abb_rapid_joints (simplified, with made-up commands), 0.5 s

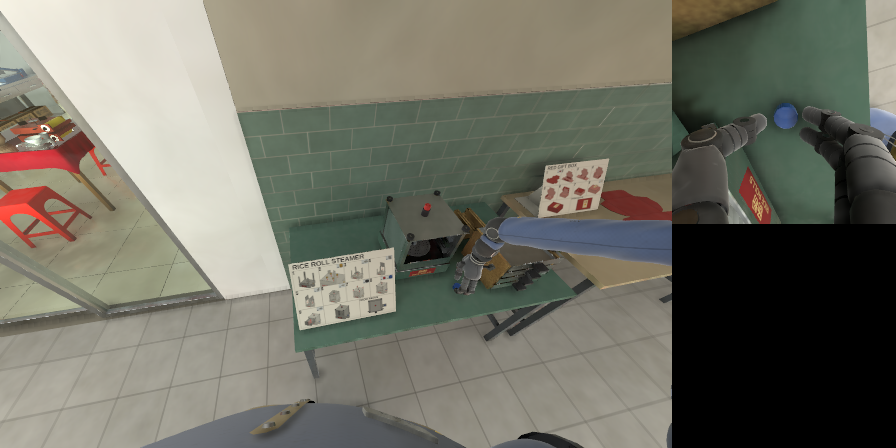R joints 80 53 -122 84 -50 -2 -53, 718 -512 42, 0 1 -100, -100 8 1, 45, tips 0 -34 176, 15 33 178, -15 33 178. Torso joints 897. Base. Camera 138 -1 974, 70 7 -71, 10 -100 -1
MoveAbsJ [79.9,52.8,-121.5,83.9,-50.1,-2.1,-53.3], v10, fine, tool0;
g_MoveTo 45.1;
Set_thumb [0.0,-34.4,176.3];
Set_index [15.2,33.1,177.6];
Set_middle [-15.2,33.2,178.1];
Set_torso [897.1];
Set_base [0.0,0.0,0.0];

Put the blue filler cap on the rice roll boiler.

MoveAbsJ [78.5,52.5,-121.5,82.9,-48.8,-2.3,-53.8], v40, fine, tool0;
g_MoveTo 45.2;
Set_thumb [0.0,-34.5,176.2];
Set_index [15.2,33.2,177.5];
Set_middle [-15.2,33.9,178.1];
